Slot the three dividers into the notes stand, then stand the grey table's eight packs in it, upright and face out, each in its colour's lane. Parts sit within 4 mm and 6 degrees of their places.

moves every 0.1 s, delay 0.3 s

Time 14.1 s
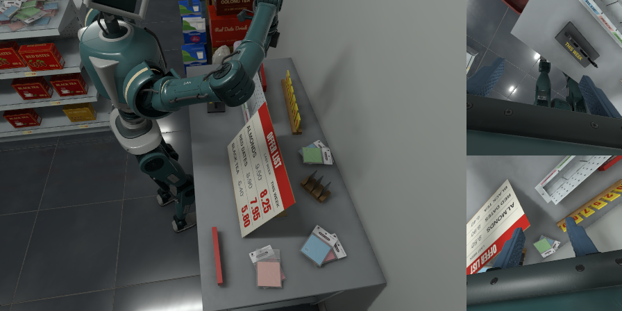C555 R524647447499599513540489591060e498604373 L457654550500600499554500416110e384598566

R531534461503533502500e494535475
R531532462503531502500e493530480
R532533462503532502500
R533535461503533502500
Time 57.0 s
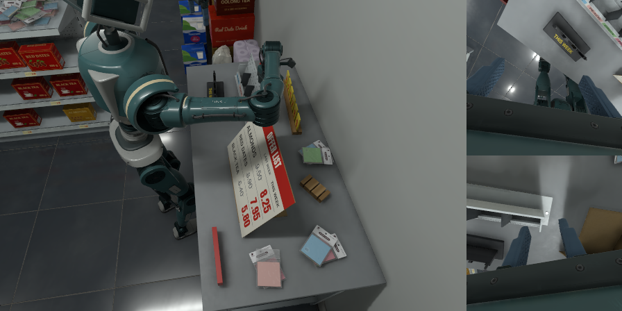C555 R537694459505600502555499417047e520635384 L461654535500600500554500416110e388598551

R526509479499464500500
R523512480500465499500
R521516480500465499500
R520519479499464500500e498505492
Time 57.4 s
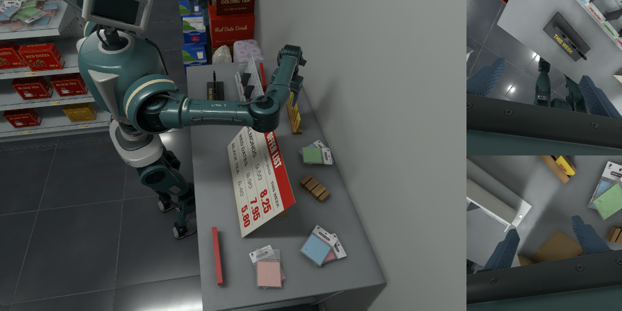C555 R550693452504600503585498448078e520637380 L461654535500600500554500416110e388598551

R519521478499463500500
R517523478499463500500
R516524478499465499500
R515524479499466499500
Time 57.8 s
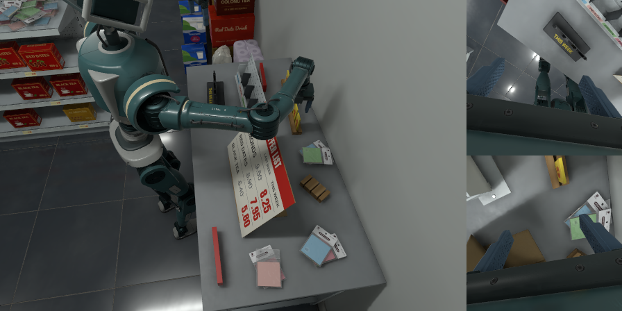C555 R559699443502600503600498496098e519640376 L461654535500600500554500416110e388598551

R515524479499465500500
R516524479499464500500
R517523480500465500500
R516521480499467500500
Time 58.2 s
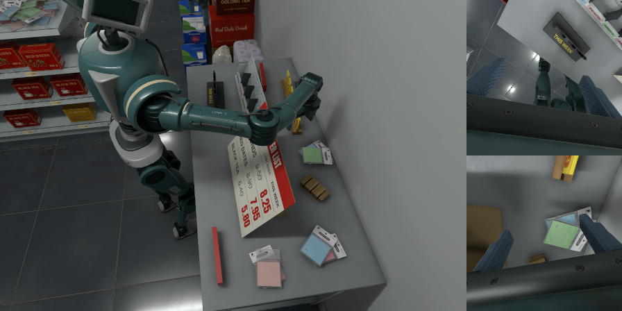C555 R567710433501600502586498551098e519644374 L461653535500600500554500416110e388598551

R517519481499467499500
R518516482499468499500
R516513484499472500500
R514510487500477500500
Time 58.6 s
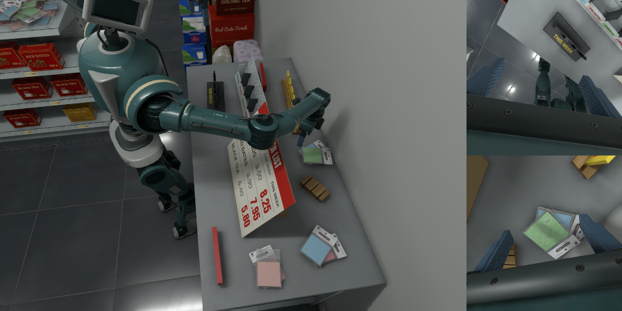C555 R573719425500600502556499583098e519649374 L461653535500600500554500416110e388598551

R510507490500484499500
R507504493500489499500
R503502497
hold
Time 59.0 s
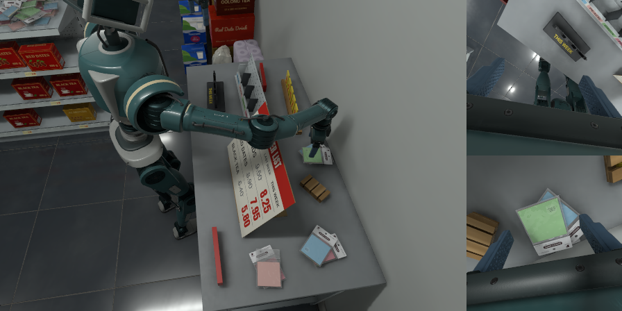C555 R580726417499600500512500599098e519653378 L461654535500600500554500416110e388598551

hold
R500500500
hold
Re502493503
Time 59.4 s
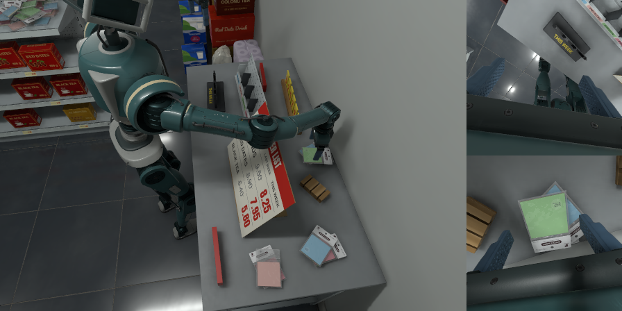C555 R582727415500600500503500600098e519654378 L461654535500600500554500416110e388598551

Re503487505
Re503488505
Re502490504
Re502488505
R499500500e503486507
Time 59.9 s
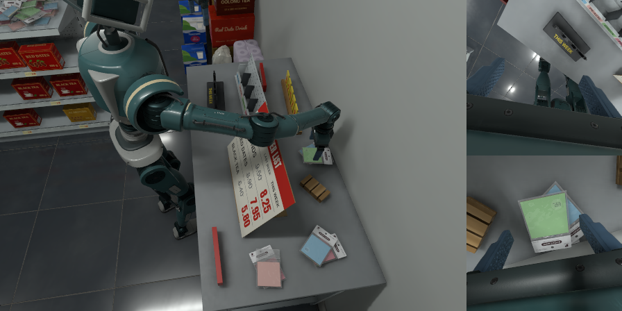C555 R582727415500600500503500600098e519651379 L461653535500600500554500416110e388598551

Re502488506
R500500500e502490507
hold
hold
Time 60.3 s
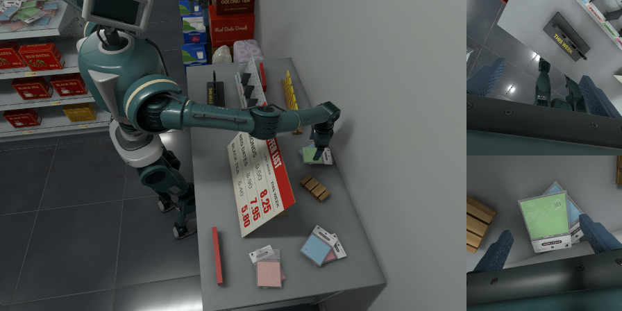C555 R582727415500600500503500600098e520646381 L461654535500600500554500416110e388598551

hold
hold
R500503500
R501507500499501500500
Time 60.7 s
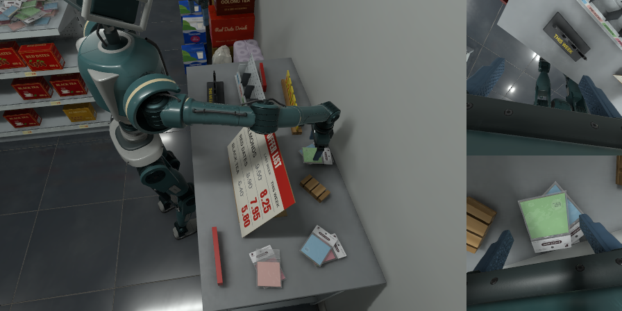C555 R582727415500600500503499600098e520643383 L461654535500600500554500416110e388598551

R501514501e500513505
R502518502500502500500e501517508
R502520501500502501500e499518510
R502517501500502500500
R500516500
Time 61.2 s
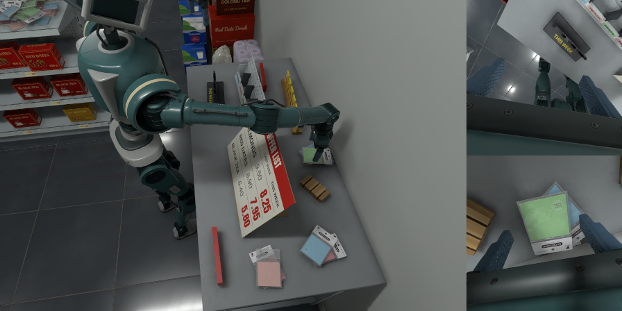C555 R582729415500600500503500600098e520646384 L461654535500600500554500416110e388598551

R500513500
R500510501
R501506501
R501503500
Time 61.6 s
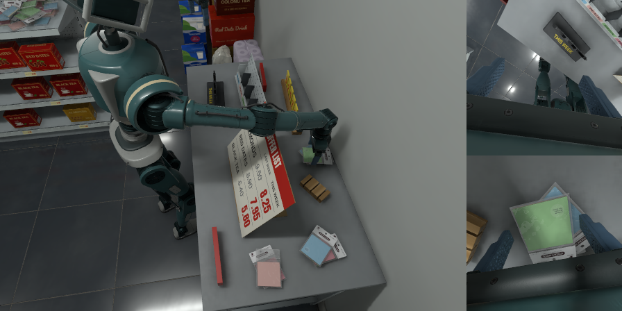C555 R583737416500600500506500600098e520652388 L461654535500600500554500416110e388598551

hold
hold
R500500500500500500470
hold
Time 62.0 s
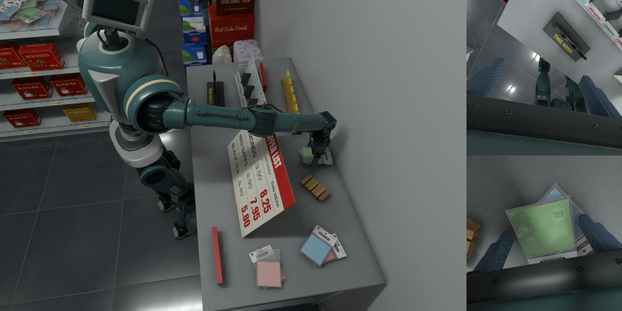C555 R583740416500600500506500600098e520655389 L461654535500600500554500416110e388598551

hold
hold
R500499500
R500497500
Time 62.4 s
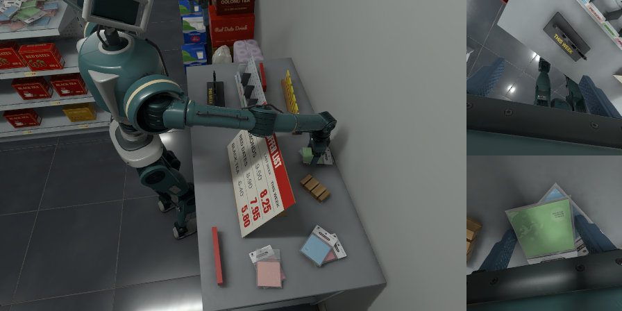C555 R583740416500600500506500600083e520655390 L461654535500600500554500416110e388598551

R499494500
R498487501
R497479502
R495472504
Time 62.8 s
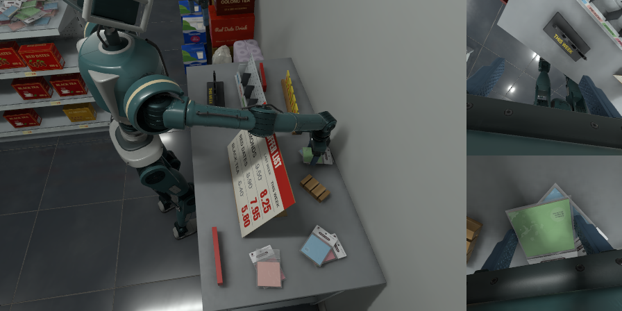C555 R583740416500600500506500600082e520654389 L461654535500600500554500416110e388598551

R494470505e500483485
R495474505
R496482503
R498492501
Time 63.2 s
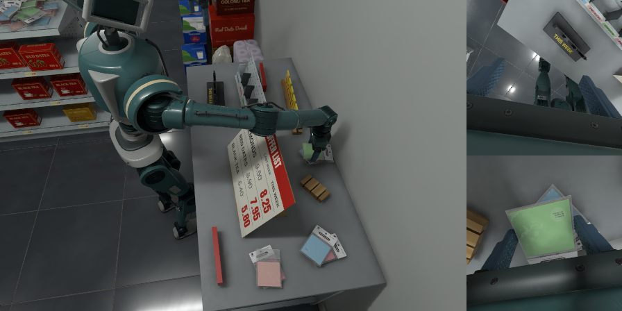C555 R582732417500600500506500600082e520648385 L461654535500600500554500416110e388598551

R500497500
hold
hold
hold
